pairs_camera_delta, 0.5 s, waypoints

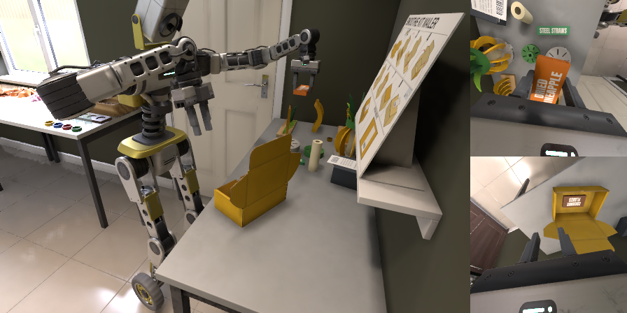R -91 -78 747, 22 93 31, 57 -38 73, 36. L 289 -288 1142, -1 88 47, -88 -23 41, 55. Base. Camera 1407, 2 -88 -47

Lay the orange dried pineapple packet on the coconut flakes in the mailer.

R: position x=+0 y=+0 z=+0 | L: position x=-108 y=+100 z=-148 rotation rx=-0.2 ry=+6.4 rz=+3.9 grip=-3 | base forward=+0 left=+0 turn_left=+0.0
